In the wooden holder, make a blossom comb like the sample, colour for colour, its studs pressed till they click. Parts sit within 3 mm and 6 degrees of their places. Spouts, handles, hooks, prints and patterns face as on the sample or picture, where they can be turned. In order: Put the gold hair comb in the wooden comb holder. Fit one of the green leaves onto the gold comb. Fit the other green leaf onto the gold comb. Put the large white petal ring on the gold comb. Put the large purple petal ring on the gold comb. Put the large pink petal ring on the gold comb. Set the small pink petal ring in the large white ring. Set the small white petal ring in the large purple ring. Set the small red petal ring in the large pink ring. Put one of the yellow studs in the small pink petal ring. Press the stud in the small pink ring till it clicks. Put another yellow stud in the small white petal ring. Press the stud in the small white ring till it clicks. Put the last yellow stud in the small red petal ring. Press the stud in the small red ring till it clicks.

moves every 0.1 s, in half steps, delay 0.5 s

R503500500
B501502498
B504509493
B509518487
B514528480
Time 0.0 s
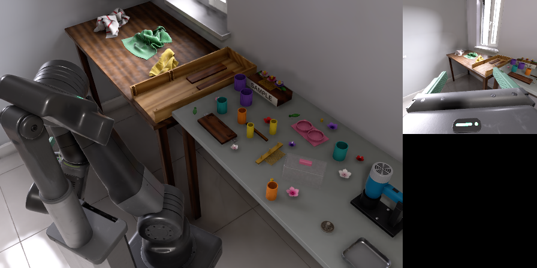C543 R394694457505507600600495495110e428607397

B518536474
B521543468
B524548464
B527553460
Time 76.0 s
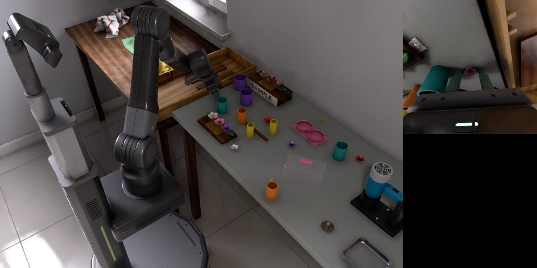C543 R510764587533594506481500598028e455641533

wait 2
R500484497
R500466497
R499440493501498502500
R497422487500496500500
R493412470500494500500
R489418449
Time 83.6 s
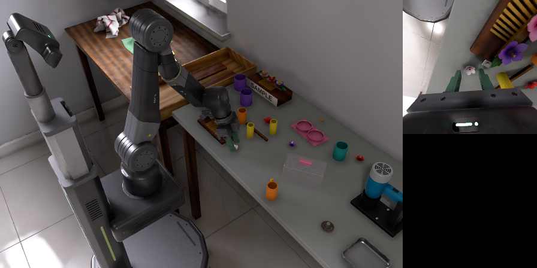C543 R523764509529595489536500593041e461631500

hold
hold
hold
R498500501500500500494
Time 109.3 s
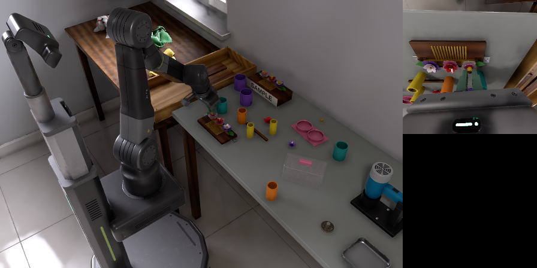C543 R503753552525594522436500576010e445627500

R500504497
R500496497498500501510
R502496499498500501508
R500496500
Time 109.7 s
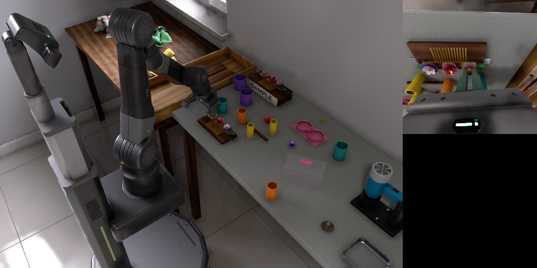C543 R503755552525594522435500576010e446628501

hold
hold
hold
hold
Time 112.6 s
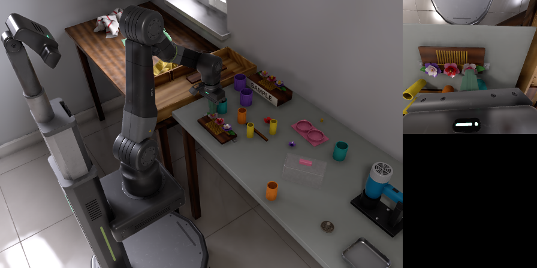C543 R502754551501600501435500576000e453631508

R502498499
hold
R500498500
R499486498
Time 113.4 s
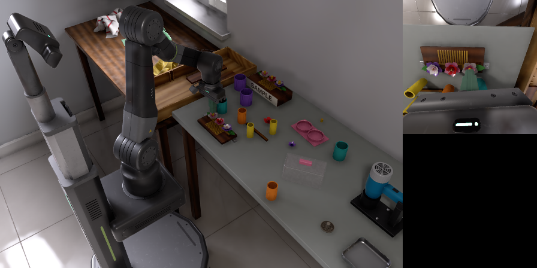C543 R503753551500600500435500576000e452630507

R601482494506508492500
R609496493506506492500
R610502495505506491500
R610506495507508489500
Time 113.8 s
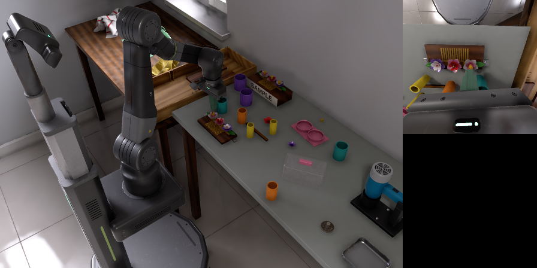C543 R507746551502600501436500577012e451629504

R609510493507508489500
R609510493505508491500
R609510493505508491500
R607510494507508489500
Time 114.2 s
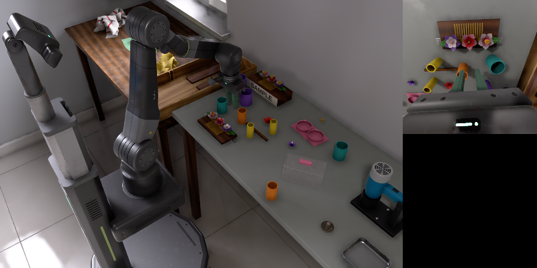C543 R526742550506600505440500580024e458631506

R607510494507506489500
R607510494505508491500
R609510493505508491500
R607510494505508488500
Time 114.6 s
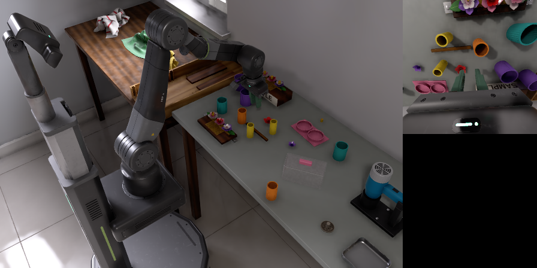C543 R553744549514599509445500584024e475638511

R606512493505508488500
R606514493505508491500
R606518493505506491500
R597524495504506489500
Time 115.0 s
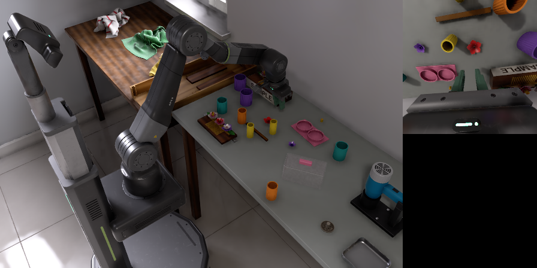C543 R576747547521597512450500587024e489647514

R584526495504506489500
R556526498
R528524500
R510514500502502499500
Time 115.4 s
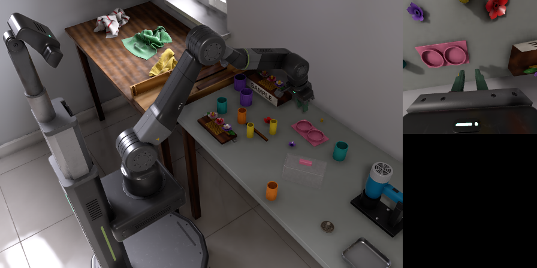C543 R600750546528595514455500589024e504658515

hold
hold
hold
hold
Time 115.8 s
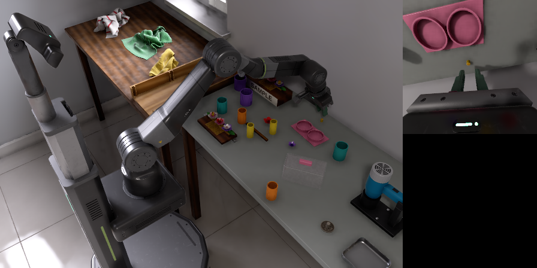C543 R615755545533593515458500591024e512667516

hold
R496496501
hold
R496496501
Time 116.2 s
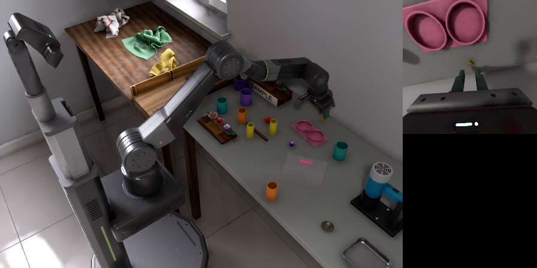C543 R617757545534593515459500591024e513669516

hold
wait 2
R500504500
R500512500
R497522500
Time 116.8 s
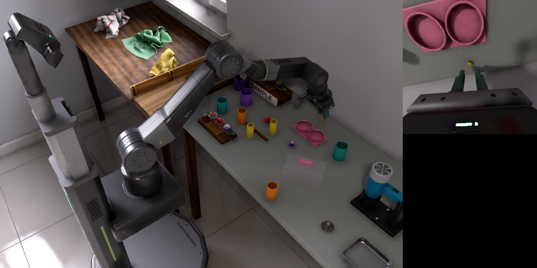C543 R616757545534593515459500591024e513668516

R497528500500502500500
R497524500
R497516500
R497506500
hold
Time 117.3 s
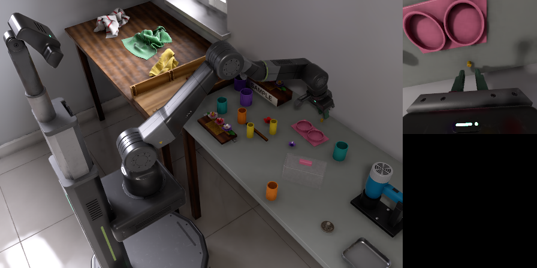C543 R617759545534593515459500591024e513669517

hold
R499498498500500500476
hold
hold
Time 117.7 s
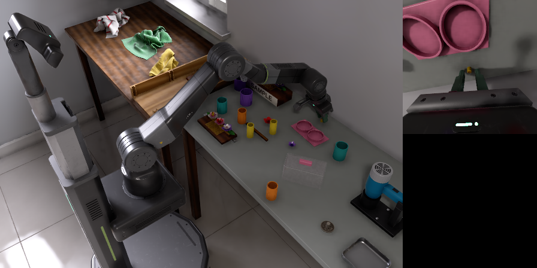C543 R616764545534593515459500591024e514671517

hold
hold
hold
hold
hold
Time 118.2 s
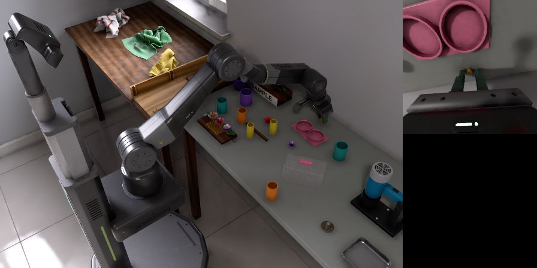C543 R617764545534593515459500591014e514671517

R497484500
R496466501
R481446505
R464436509500498500500
R435442515
R412462519500498500500
R399480513
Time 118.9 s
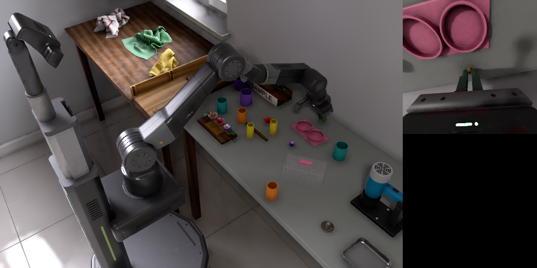C543 R617762545534593515459500591009e513669517

R395488502498498501500
R394492492498496501500
R395494486
R397494482500498500500
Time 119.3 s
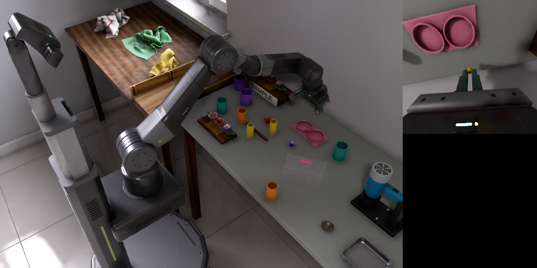C543 R606750548534593516459500591009e502657516

R397494479
R397494476500498500500
R397496476
R399496475500498503500
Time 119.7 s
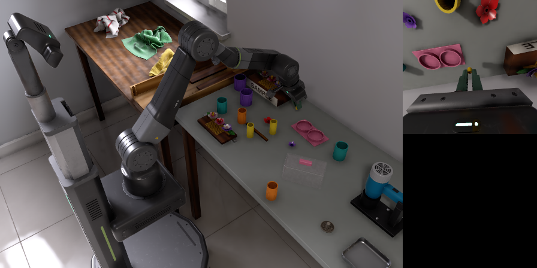C543 R584748548534593516457500590009e487645513

R397496473500498503500
R397498473500498500500
R397500473500496500500
R400502474
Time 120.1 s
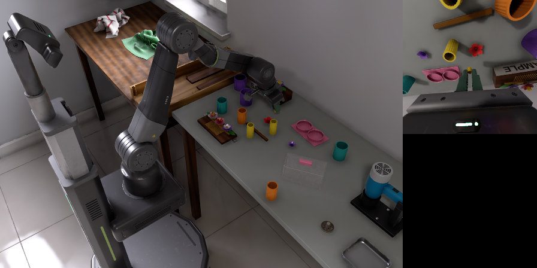C543 R562747543534593516456501590009e471635507

R407506476
R421512480
R438516484500498500500
R460518489
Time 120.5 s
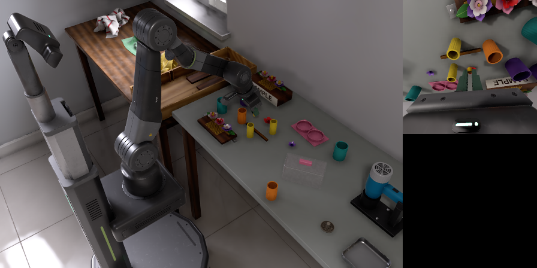C543 R540747538534593517454500589009e456629499

R478518495
R492512499
hold
hold
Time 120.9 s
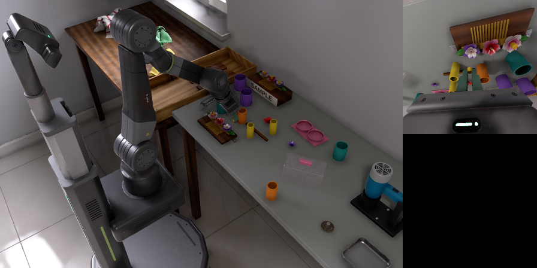C543 R521749533533593517453500588009e446627493

hold
hold
hold
R502500499
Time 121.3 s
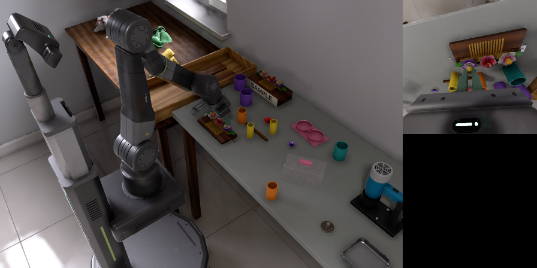C543 R517752532533593517453500588009e446627493

R503502497
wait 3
R498502501
R497506500
R499508498
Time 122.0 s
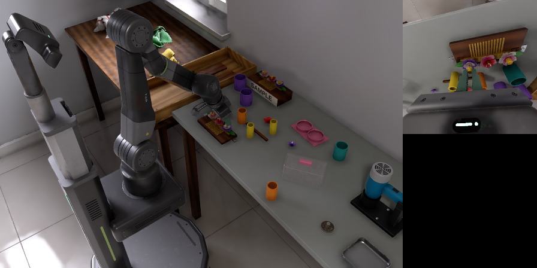C543 R517752532533593517453500588009e446627493

R499508498
R500508500
R500508500
R500508500
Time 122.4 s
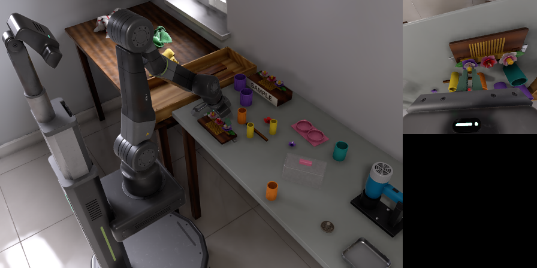C543 R517752532533593517453500588009e447627494

R499504498
R499506498
hold
hold
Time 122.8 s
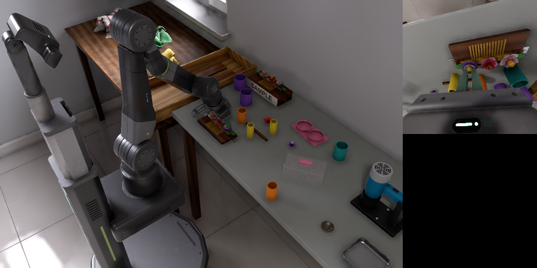C543 R517754532533593517453500588009e448627495

R500502500500500503510
R500500500500500503509
hold
R499498498
R499490498
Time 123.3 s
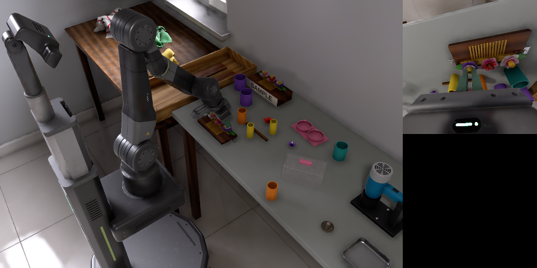C543 R517754532533593518453500588009e448627495

R499482498498500501482
R499484498493500511500
R499492498488500523500
R499500498485500528500
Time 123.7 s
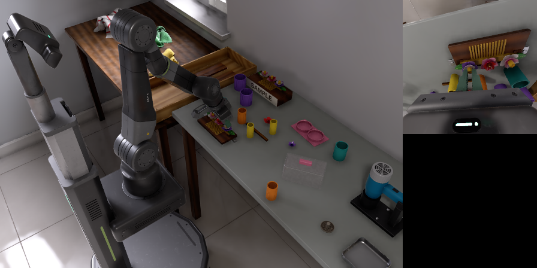C543 R517754532532593518453500588009e448627495

R497502500483500530500
R497502500483500530500
R497502500485500528500
R497504500491500518500
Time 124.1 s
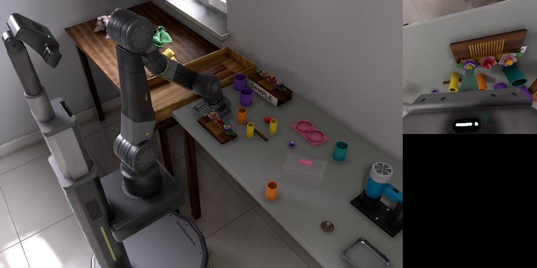C543 R517752531529594516453500588000e447627494

R499508498
R497510497
R499510498500500500500
R500512500
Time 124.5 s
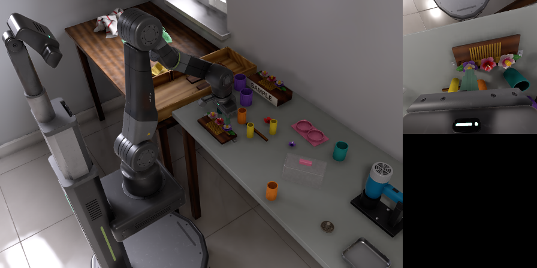C543 R517752531506600502453500588000e455629500

R500516500
R499522498
R499526498
hold
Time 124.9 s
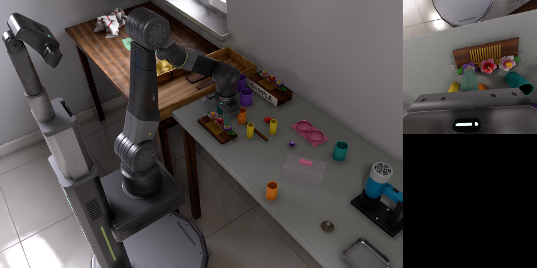C543 R516754531500600500453500588000e457630502

hold
R499518498
R499508498
R500500500
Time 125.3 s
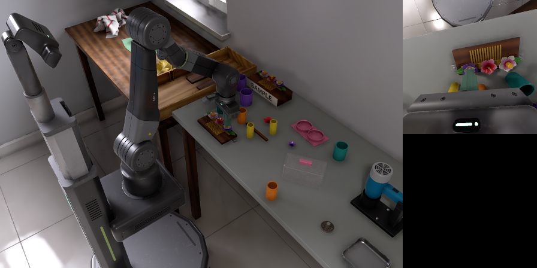C543 R516754531500600500452500588000e458630502

R500492500
R499490498
hold
hold
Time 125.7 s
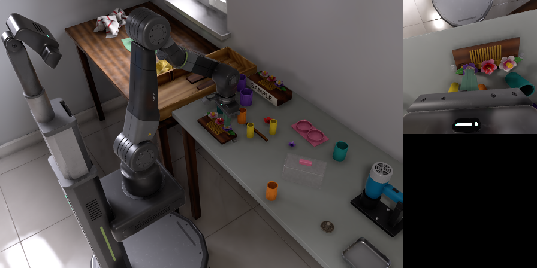C543 R516754531500600500452500588000e458630502

hold
R500486500
R501470504500500500522
R509454524500504497500
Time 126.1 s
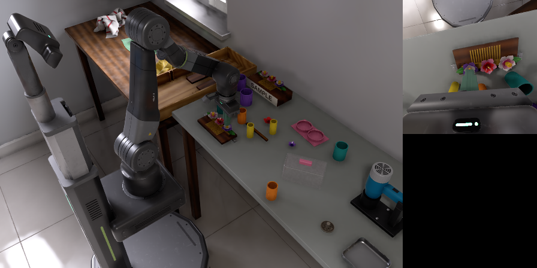C543 R516753531500600500453500588000e457630501

R521446547503506495500
R530454571505508493500
R537468586504508492500
R542482595504508492500
R544488596505508491500
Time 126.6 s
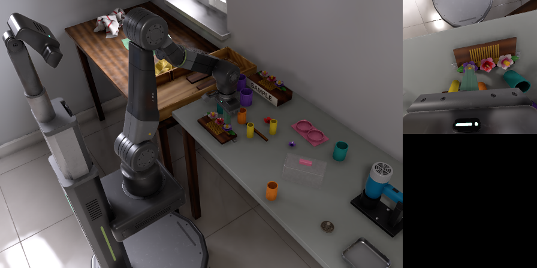C543 R517749532500600500453500588000e454629500

R544492596505510491500
R544494596505510491500
R544498596505508491500
R542498595505508491500
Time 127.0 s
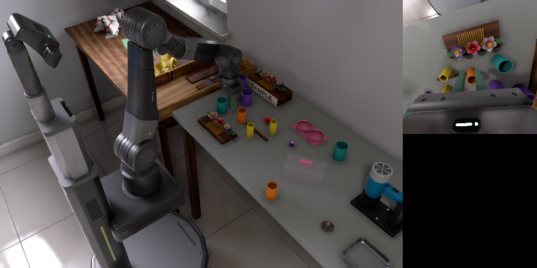C543 R524740548506600502458501591022e457631506

R542496595504508489500
R542496595504508489500
R542498595505508491500
R542498595505508491500
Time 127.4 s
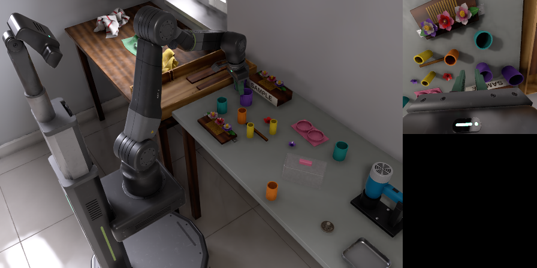C543 R534738570513599504465500594022e464636518

R542498595502508490500
R542500595502508490500
R544506594504508489500
R543514592504508489500
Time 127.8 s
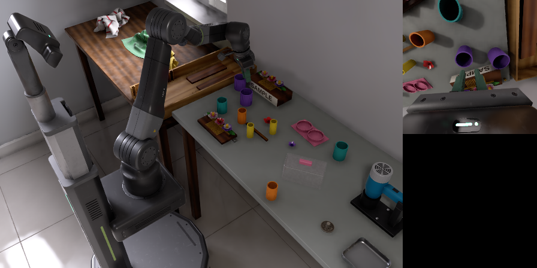C543 R543738591520598506471501596022e470645531

R542526588504510489500
R539538582502510490500
R531554565502508490500
R521562545504506492500
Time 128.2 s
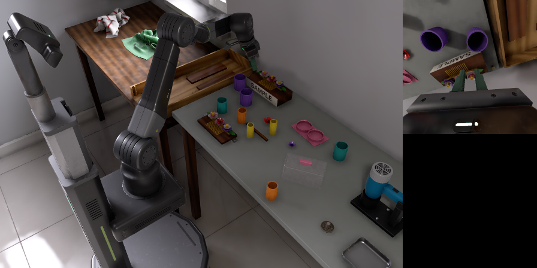C543 R553738612527596506477501597022e476658546

R511552522
R504534507
R500516500
hold
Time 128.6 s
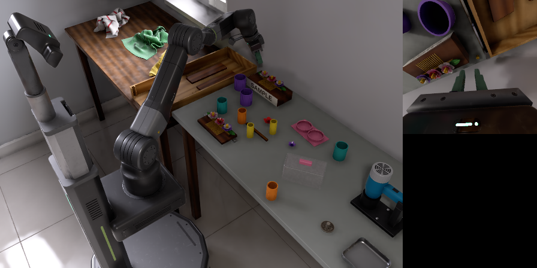C543 R561745631534594505484501599022e482678561

hold
R500498497
R500500497
R499506496
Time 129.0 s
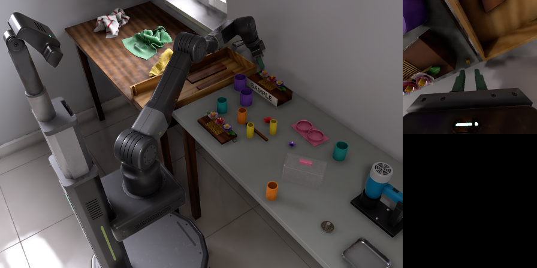C543 R564756636537593505486500599022e483684564

R501512494
R499524493
R499534493
R499528496
R500518497
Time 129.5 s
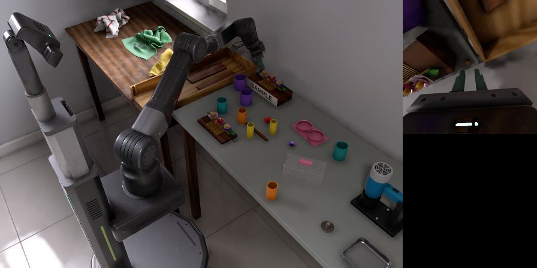C543 R564756636537593505486500599022e483684564

R500506497
hold
hold
R499498498499500498478
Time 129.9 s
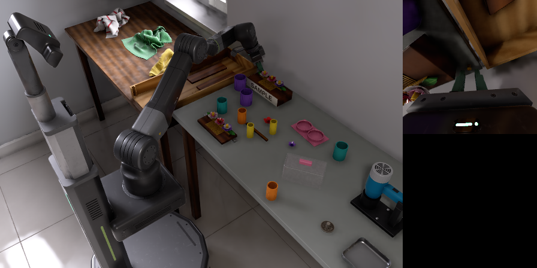C543 R564763635537593505486500599022e484685564

hold
hold
hold
hold
hold
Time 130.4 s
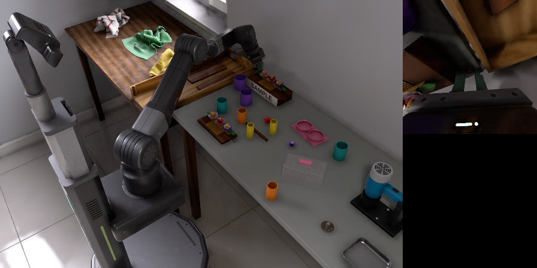C543 R564764635537593505486500599022e484685564

hold
hold
hold
hold
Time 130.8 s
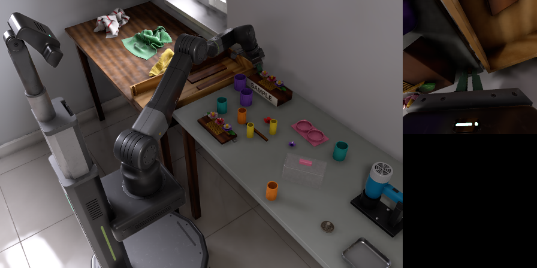C543 R564764635537593505486501599009e484686565

R499496496
hold
R499496496
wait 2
R499484498
R499464498501498502500
R497436497503494500500
R496416493502490499500
R488406476500488500500
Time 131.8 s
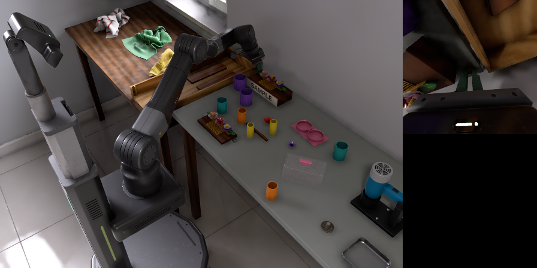C543 R564764634537593505486501599009e484685564

R477414457498486501500
R462442433500486500500
R451474413500486500500
R446494404500486500500
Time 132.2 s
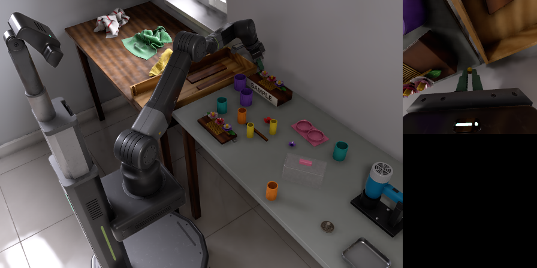C543 R563752634537593507481500598009e482679561

R446502404498486501500
R445506403498486501500
R445508403500486500500
R444506404500486500500
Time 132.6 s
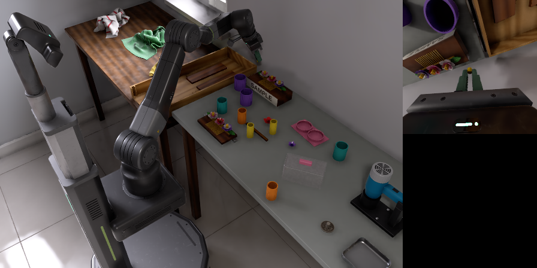C543 R557740624536593511472500596009e478665553

R445506405498486501500
R446506404498488501500
R446508404498488501500
R445506403498486501500
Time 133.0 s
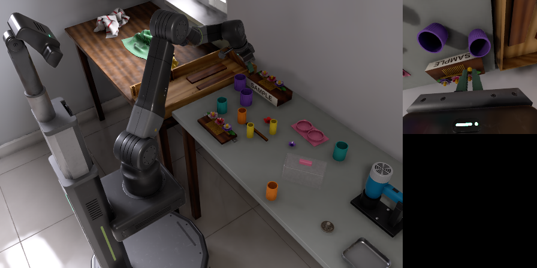C543 R544740601535592515461500592009e467644532

R445506405500486500500
R445506405500486500500
R446506404498486501500
R446508407498486501500
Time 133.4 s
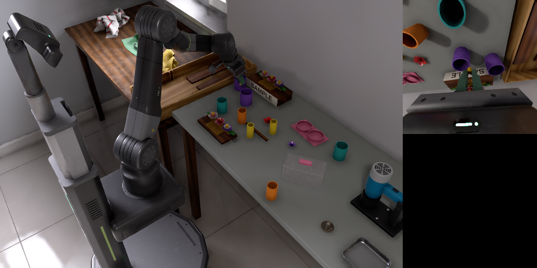C543 R532742580533593518452500588009e459635517

R448512413500488500500
R459520425500490500500
R468528443498492501500
R480530467
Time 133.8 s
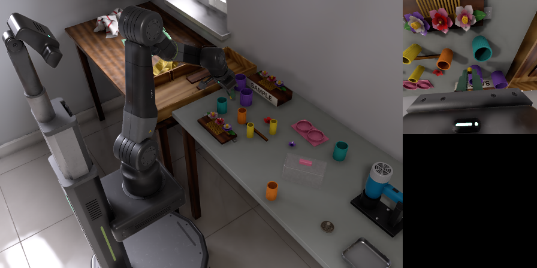C543 R522744562531593521444500583009e452630506

R490524485
R496514495
hold
hold
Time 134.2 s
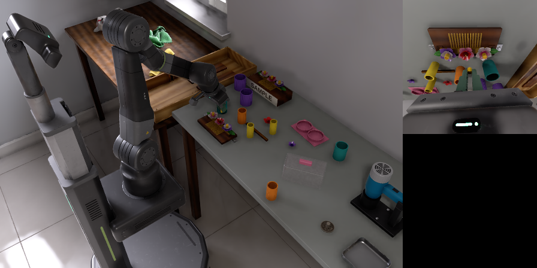C543 R512747545529592524437500577009e444627493

hold
hold
hold
R501500502
